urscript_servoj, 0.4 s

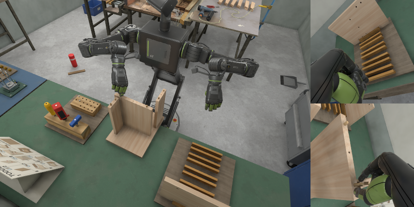R joints 90 28 -65 107 66 -88 23, 492 -37 1110, 20 -18 -96, 69 73 0, 5, tips 15 32 125, 16 61 125, 6 44 64, -10 42 57, -22 41 52. L joints 108 92 -81 131 75 -92 49, 362 402 1090, -3 10 -100, -96 -26 0, 0, tips 21 -44 81, 18 -47 124, 6 -43 74, -9 -40 66, -22 -39 60. Torso joints 415. Base. Camera 990 355 1778, -60 -23 -77, -42 91 6
servoj([1.5640, 0.4821, -1.1286, 1.8701, 1.1581, -1.5348, 0.4020]) # right
rq_move(241) # right
set_thumb([0.015, 0.032, 0.125]) # right
set_index([0.016, 0.061, 0.125]) # right
set_middle([0.006, 0.044, 0.064]) # right
set_ring([-0.010, 0.042, 0.057]) # right
set_little([-0.022, 0.041, 0.052]) # right
servoj([1.8918, 1.6098, -1.4203, 2.2903, 1.3015, -1.6083, 0.8497]) # left
rq_move(255) # left
set_thumb([0.021, -0.044, 0.081]) # left
set_index([0.018, -0.047, 0.124]) # left
set_middle([0.006, -0.043, 0.074]) # left
set_ring([-0.009, -0.040, 0.066]) # left
set_little([-0.022, -0.039, 0.060]) # left
set_torso([0.415])
set_base([0.000, 0.000, 0.0000])

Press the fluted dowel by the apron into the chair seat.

servoj([1.5771, 0.4787, -1.1205, 1.8622, 1.1708, -1.5450, 0.3981]) # right
rq_move(236) # right
set_thumb([0.014, 0.030, 0.125]) # right
set_index([0.015, 0.062, 0.125]) # right
set_middle([0.007, 0.044, 0.072]) # right
set_ring([-0.010, 0.041, 0.062]) # right
set_little([-0.022, 0.040, 0.056]) # right
set_index([0.018, -0.048, 0.125]) # left
set_middle([0.007, -0.044, 0.074]) # left
set_base([0.000, 0.000, 0.0001])
